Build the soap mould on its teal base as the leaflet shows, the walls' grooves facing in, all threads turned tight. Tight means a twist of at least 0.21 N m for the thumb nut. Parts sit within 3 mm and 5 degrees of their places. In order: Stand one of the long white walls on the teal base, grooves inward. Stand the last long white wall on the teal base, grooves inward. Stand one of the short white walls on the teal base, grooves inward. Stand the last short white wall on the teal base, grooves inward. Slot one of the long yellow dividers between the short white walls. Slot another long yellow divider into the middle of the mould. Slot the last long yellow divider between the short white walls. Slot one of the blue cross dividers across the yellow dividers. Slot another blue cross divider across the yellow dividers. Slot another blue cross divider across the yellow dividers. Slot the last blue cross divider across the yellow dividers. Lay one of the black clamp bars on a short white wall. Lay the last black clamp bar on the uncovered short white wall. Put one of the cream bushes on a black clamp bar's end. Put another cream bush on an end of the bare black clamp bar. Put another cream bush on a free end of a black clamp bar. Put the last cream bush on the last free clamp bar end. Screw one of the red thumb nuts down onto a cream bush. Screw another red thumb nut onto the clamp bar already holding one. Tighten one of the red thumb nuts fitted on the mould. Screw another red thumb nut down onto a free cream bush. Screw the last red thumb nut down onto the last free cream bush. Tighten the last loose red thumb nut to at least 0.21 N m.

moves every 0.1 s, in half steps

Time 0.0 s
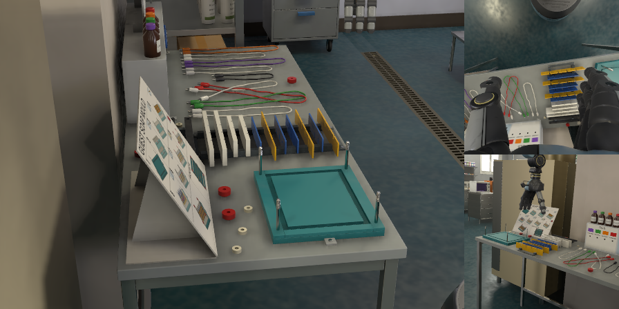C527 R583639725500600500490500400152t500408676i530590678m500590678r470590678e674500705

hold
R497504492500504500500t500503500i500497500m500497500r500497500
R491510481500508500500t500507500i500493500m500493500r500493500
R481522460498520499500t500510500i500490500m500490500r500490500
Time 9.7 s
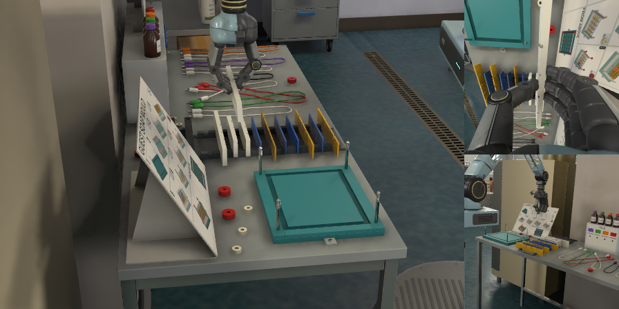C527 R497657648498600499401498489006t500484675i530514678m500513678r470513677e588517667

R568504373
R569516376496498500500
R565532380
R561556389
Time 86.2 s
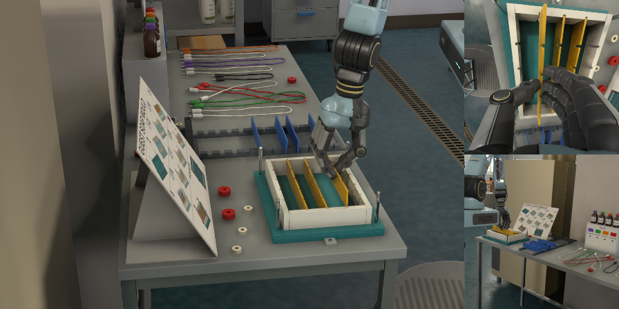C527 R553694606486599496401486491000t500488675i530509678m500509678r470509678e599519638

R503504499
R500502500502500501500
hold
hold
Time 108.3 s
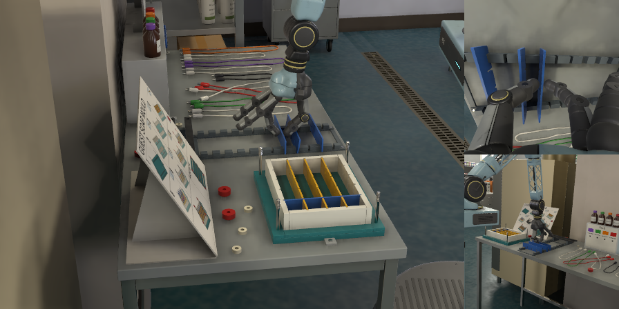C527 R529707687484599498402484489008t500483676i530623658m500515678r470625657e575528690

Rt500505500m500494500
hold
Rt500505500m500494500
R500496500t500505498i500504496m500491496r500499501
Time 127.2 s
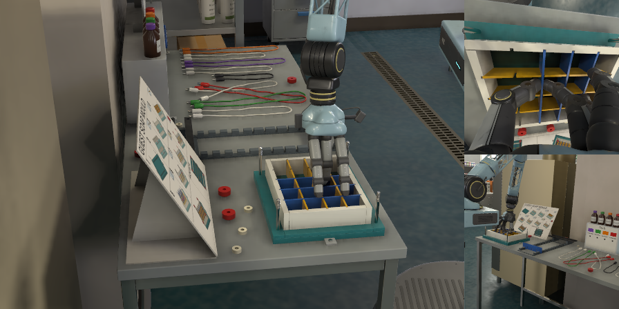C527 R548703612502599484510484402000t500489675i530595676m500509678r470595676e571533672

hold
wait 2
Rt500511495m500481491
R500502500t500501500m500499500
R500500500t500499500m500501500
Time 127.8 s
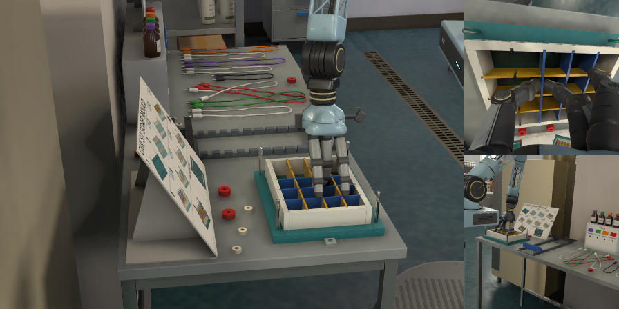C527 R548703612502599484510484402000t500488676i530595676m500511678r470595676e571533672

hold
R500500500t500499499m500500499
R500498500
R500496500t500497500m500502500
R500494500t500497500m500502500
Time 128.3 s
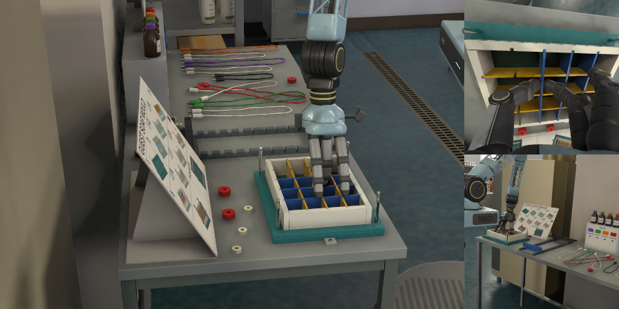C527 R548703612502599484510484402004t500486675i530595676m500513678r470595676e571533672

R500482500t500497500
R501468503t500499500i500512494r500512494
R502446519500510500500i500520489r500517491
R506438540500524500500i500520488r500520487
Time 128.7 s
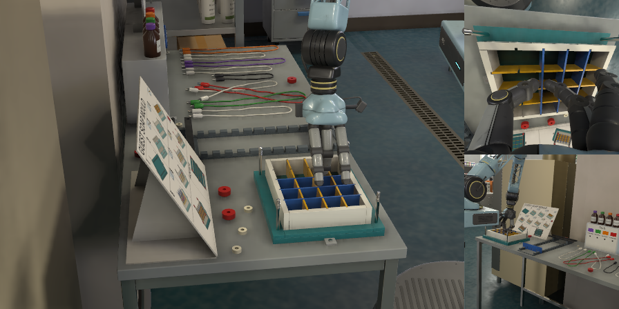C527 R548695614501599484506484401007t500484675i530609669m500514678r470608670e574529675

R506444571500542500500t500500501i500516489r500515490
R509464599501554498500i500511491r500513490
R509482617501560498500t500499500i500508494
R509494621500560500500r500504496
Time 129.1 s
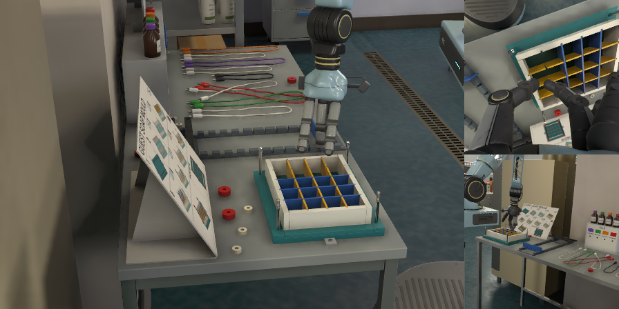C527 R550689634495599485470484406007t500484676i530623658m500514678r470622660e586517682

R512498616500564500500r500503497
R510500611500568500500i500501499r500504496
R509500608501570498500
R508500610501570498500
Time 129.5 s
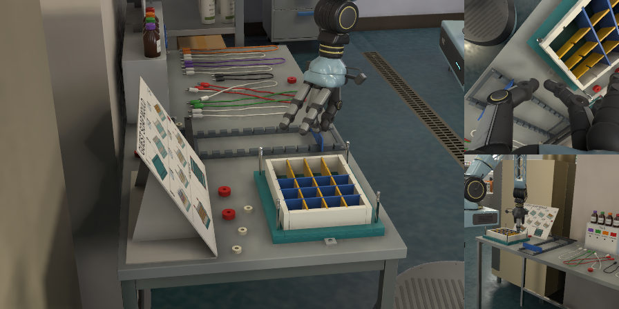C527 R552689656489599488430484430008t500483676i530624657m500514678r470621660e593512686

R511502613501568498500
R509504617502562501500
R509510612502558501500
R509518604502556501500
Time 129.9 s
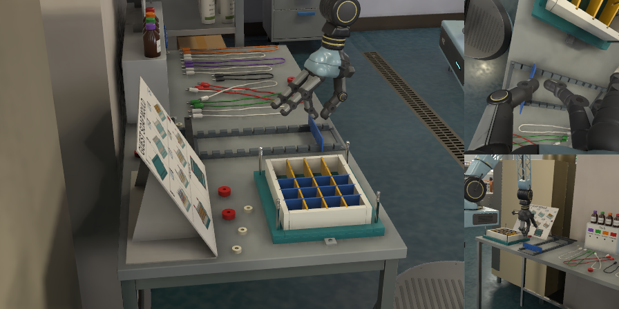C527 R554690679485599494407484466008t500483676i530624657m500514678r470621660e595510691

R508528583502550501500
R505534560503540499500
R503534532503522499500
R500528513
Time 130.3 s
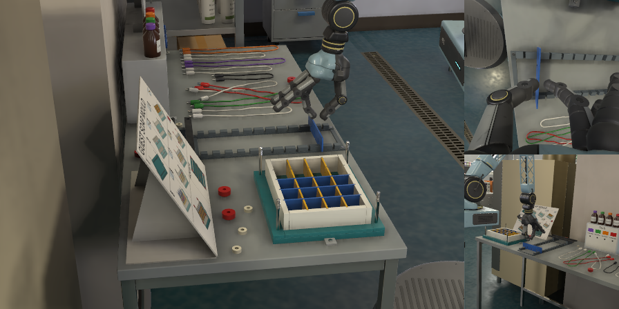C527 R555696690484599498402484489008t500483676i530624657m500514678r470621660e590514692

R503516504
R500506500500500500500
hold
R500500500
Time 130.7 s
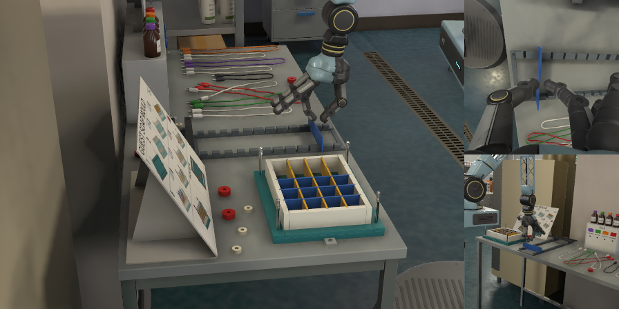C527 R555698690484599498402484489008t500483676i530624657m500514678r470621660e588516692

hold
hold
R498516499
R498530499
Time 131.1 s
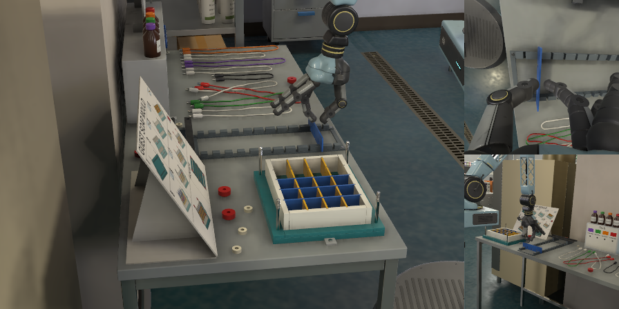C527 R555699690484599498402484489008t500483676i530625657m500514678r470621660e587516692

R499538497
R500532500502500501500
R500524500
R500518500
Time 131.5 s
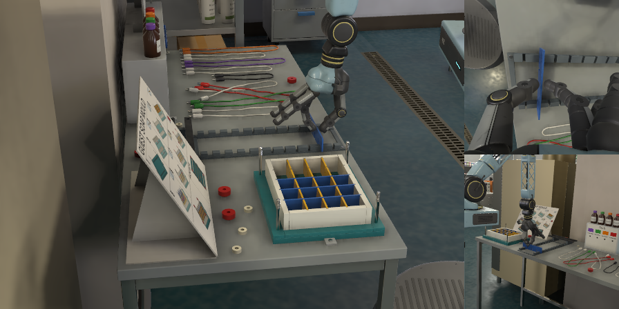C527 R555705690484599499402484489008t500483676i530625657m500514678r470621660e581522690

R498512499
hold
R500502500
hold
hold
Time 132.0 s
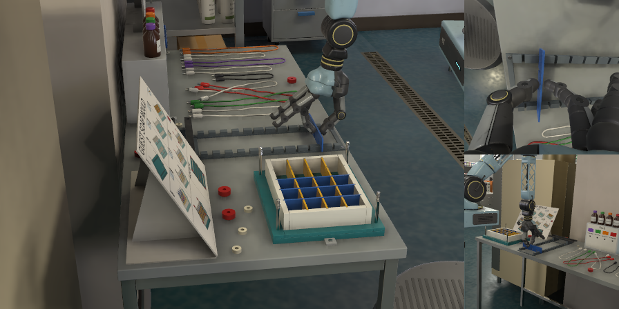C527 R554707690484599499402484489008t500483676i530625657m500514678r470621660e579523690

Rt500503500m500496500r500504497
Rt500504500m500495500
Rm500495500
Rt500504500m500495500
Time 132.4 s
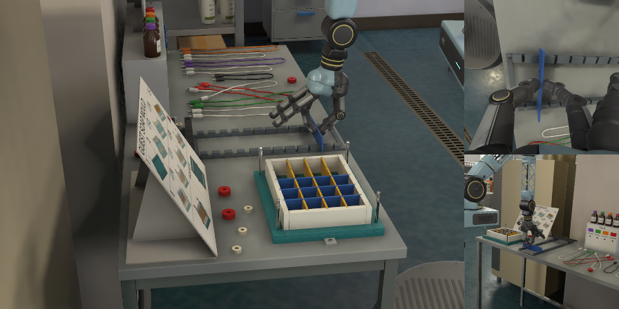C527 R554707690484599499402484489002t500486676i530625657m500511679r470624657e579523689

R500494500t500503499i500499501m500493497r500499500
R500482500t500512495i500494505m500480490r500495505
R502462496t500520489i500493506m500469481r500493506
R500438491t500522488i500492506m500467480r500492506
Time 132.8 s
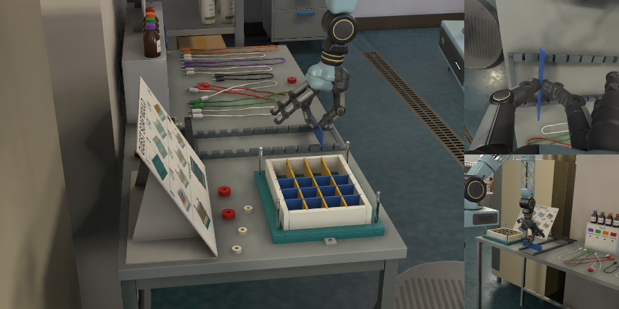C527 R554702689484599499402484489000t500487675i530619662m500508677r470619662e583520690

R498418477500490500500t500522489i500492506m500467480r500492506
R495408458500470500500i500492506r500492506
R494414438502448501500i500492505r500492505
R492430423503432499500i500492505r500492505
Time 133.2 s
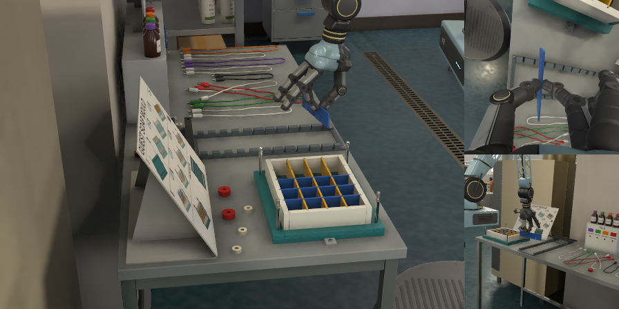C527 R554684680484599496408484466000t500488675i530609669m500508677r470609669e599508690

R490450409503422499500i500492505r500492505
R488468404500420500500i500492505r500492505
R487482395500422500500i500492505r500492505
R487492386500426500500
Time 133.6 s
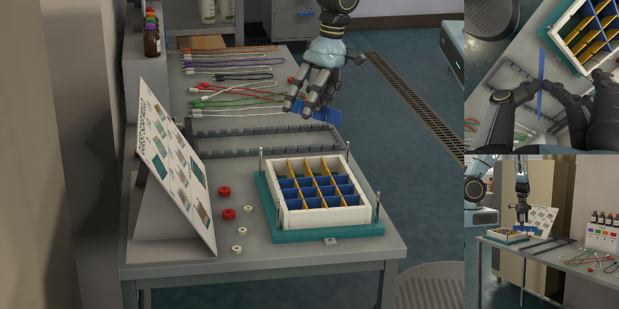C527 R551678660488599490438485423000t500488675i530600674m500508677r470600674e604505692

R486502379499428502500
R486510379499430502500
R487516386499432502500
R487524395499434502500
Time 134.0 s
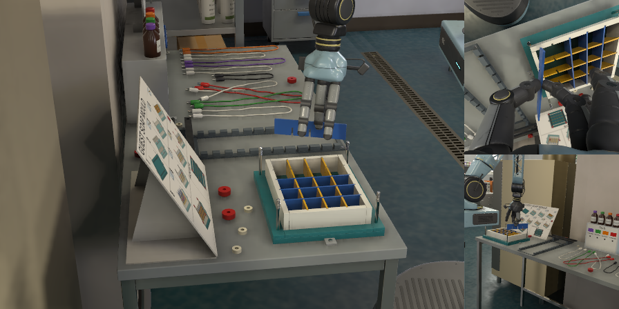C527 R549680639493599486476485404000t500488675i530598675m500508677r470598675e595511689

R491534414497440501500
R494542438497452501500
R495540463497470501500
R499534479499486502500
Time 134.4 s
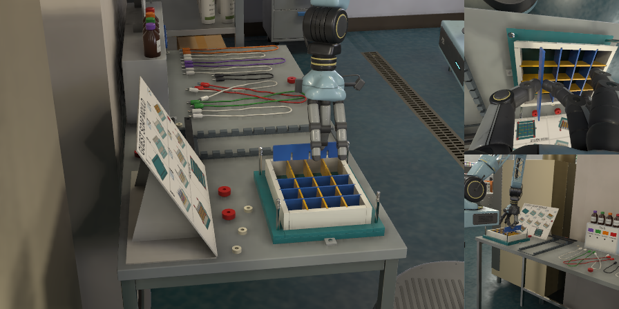C527 R547688625498599484511484402000t500488675i530598675m500508677r470598676e583520686

R499522493
hold
R501502503
hold
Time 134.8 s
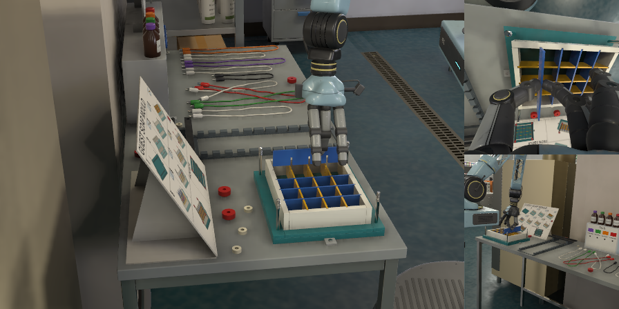C527 R547690625497599484512484402000t500488675i530598675m500508677r470598676e581522684

hold
hold
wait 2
R498504499502500501500
R498508499504502502500
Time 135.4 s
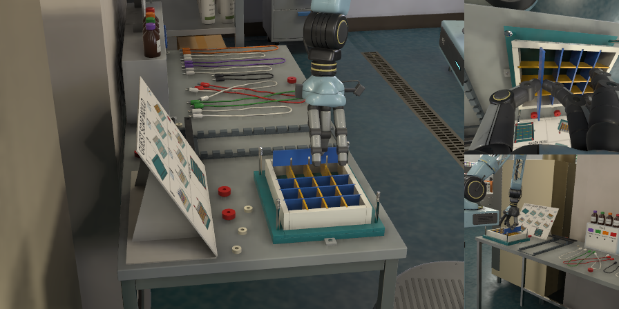C527 R547691625497599485512485402000t500488675i530598675m500508677r470598676e581522683

R498510495
R501506494
R500504500
R500502504
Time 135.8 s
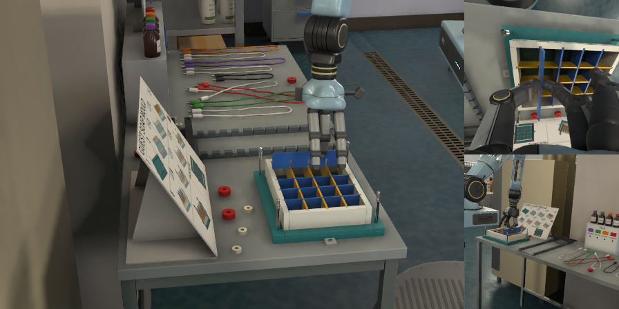C527 R547692624496599486511486402000t500488675i530598675m500508677r470598676e581522680

R502502501
R502502496
R501502498
R500502504
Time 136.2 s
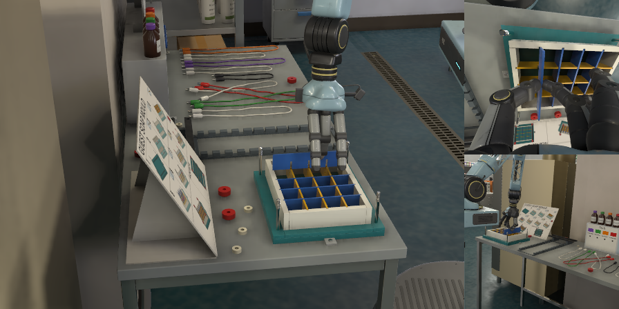C527 R547693624496599486511486402000t500488675i530598675m500508677r470598676e580522680

R501502503
R502504496
R499504497
R498502504
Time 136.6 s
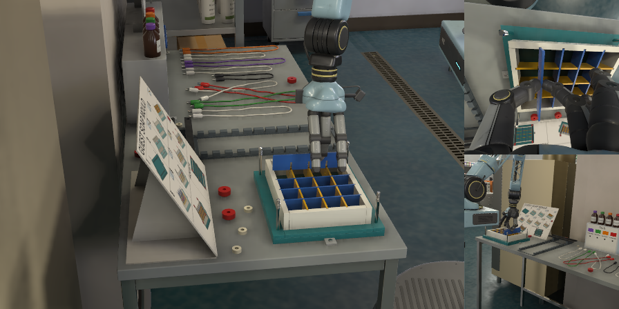C527 R547693624496599486511486402000t500488675i530598675m500508677r470598676e580523679

R498502504
R501502498
R502504496501500498500
R500504500
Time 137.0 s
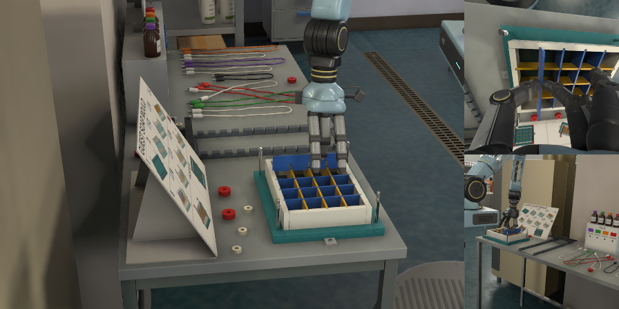C527 R547694624497599486511486402000t500488675i530598675m500508677r470598676e579523679

R499506502
R499506502
R500504500499500497500
hold
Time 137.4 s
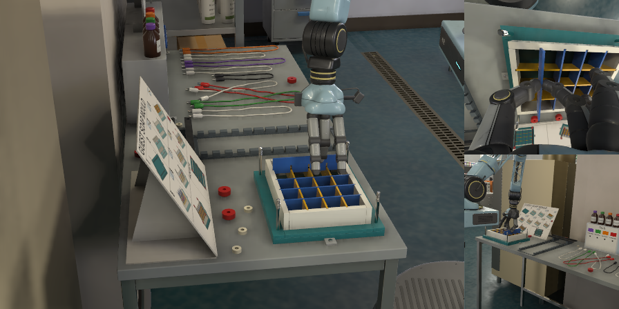C527 R547695624498599486511486402000t500488675i530598675m500508677r470598676e578524680

R499500502500500500500
hold
hold
hold
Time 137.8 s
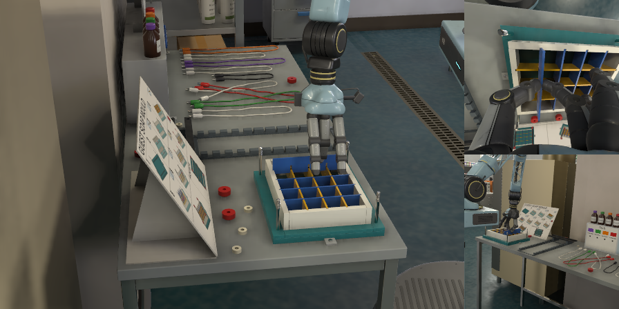C527 R547695624498599486511486402000t500488675i530598675m500508677r470598676e578524680

hold
hold
R499506502497500501500
R500512504496500500500
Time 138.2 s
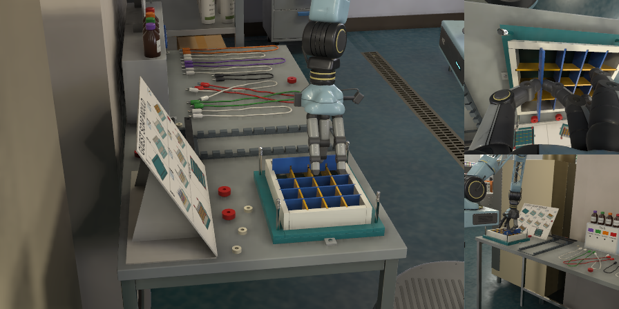C527 R547696624497599485511485402000t500488675i530598675m500508677r470598676e578525680

R500516504494500499500
R502516501
R500520500
R500520500497500501500
